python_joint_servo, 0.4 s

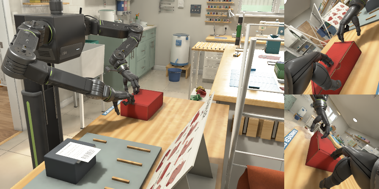R joints 72 62 -103 105 -45 12 112, 491 -146 66, 19 34 -92, 46 80 39, 70, tips 13 -2 104, 20 81 105, 5 81 105, -9 34 56, -18 33 50. L joints 84 35 -114 125 18 -63 91, 451 24 80, 17 -8 -98, -89 42 -19, 49, tips 14 -10 104, 20 -71 105, 5 -73 105, -8 -35 51, -18 -34 46. Torso joints 759. Base. Camera 943 -1160 535, -32 88 -34, 94 35 2
right.servo_j([1.263, 1.076, -1.802, 1.841, -0.782, 0.201, 1.961])
right.gripper.move(0.070)
right.move_thumb(0.013, -0.002, 0.104)
right.move_index(0.020, 0.081, 0.105)
right.move_middle(0.005, 0.081, 0.105)
right.move_ring(-0.009, 0.034, 0.056)
right.move_little(-0.018, 0.033, 0.050)
left.servo_j([1.460, 0.604, -1.981, 2.176, 0.311, -1.096, 1.587])
left.gripper.move(0.049)
left.move_thumb(0.014, -0.010, 0.104)
left.move_index(0.020, -0.071, 0.105)
left.move_middle(0.005, -0.073, 0.105)
left.move_ring(-0.008, -0.035, 0.051)
left.move_little(-0.018, -0.034, 0.046)
torso.move(0.759)
base.move(0.000, 0.000, 0.000)

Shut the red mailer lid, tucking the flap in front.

right.servo_j([1.315, 1.076, -1.848, 1.845, -0.799, 0.209, 1.998])
right.gripper.move(0.055)
right.move_index(0.019, 0.064, 0.106)
right.move_middle(0.006, 0.084, 0.105)
right.move_ring(-0.009, 0.034, 0.055)
left.servo_j([1.474, 0.605, -1.977, 2.178, 0.348, -1.093, 1.572])
left.gripper.move(0.034)
left.move_index(0.020, -0.067, 0.106)
left.move_middle(0.005, -0.066, 0.105)
torso.move(0.758)
